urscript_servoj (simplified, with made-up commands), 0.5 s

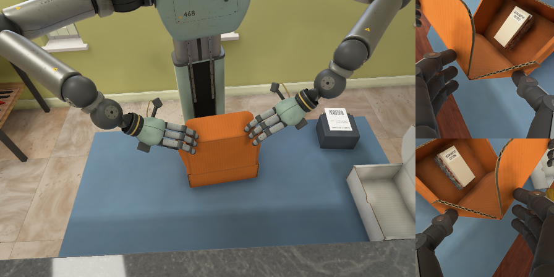R joints 90 72 -107 121 -37 19 86, 451 -162 215, 8 72 -68, 54 55 64, 71, tips 0 -45 145, 23 43 147, 0 44 147, -23 44 147. L joints 81 54 -94 112 -44 20 84, 475 66 215, -7 -72 -69, -42 64 -64, 71, tips 0 46 145, 23 -43 147, 0 -43 146, -23 -44 147. Torso joints 805. Base. Camera 976 -178 858, -63 11 -77, 24 97 -6
right: servoj([1.5761, 1.2644, -1.8681, 2.1105, -0.6479, 0.3333, 1.4975])
right: rq_move(111)
right: set_thumb([0.000, -0.045, 0.145])
right: set_index([0.023, 0.043, 0.147])
right: set_middle([0.000, 0.044, 0.147])
right: set_ring([-0.023, 0.044, 0.147])
left: servoj([1.4160, 0.9468, -1.6366, 1.9489, -0.7721, 0.3431, 1.4661])
left: rq_move(111)
left: set_thumb([0.000, 0.046, 0.145])
left: set_index([0.023, -0.043, 0.147])
left: set_middle([0.000, -0.043, 0.146])
left: set_ring([-0.023, -0.044, 0.147])
set_torso([0.805])
set_base([0.000, 0.000, 0.0000])

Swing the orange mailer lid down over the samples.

right: servoj([1.3582, 1.4279, -1.9383, 2.2392, -0.2220, 0.2183, 1.3443])
right: rq_move(108)
right: set_index([0.023, 0.044, 0.147])
right: set_middle([0.000, 0.045, 0.147])
right: set_ring([-0.023, 0.045, 0.147])
left: servoj([1.1861, 1.1281, -1.6372, 2.1198, -0.3943, 0.2062, 1.3779])
left: rq_move(110)
left: set_thumb([0.000, 0.045, 0.145])
left: set_middle([0.000, -0.044, 0.147])
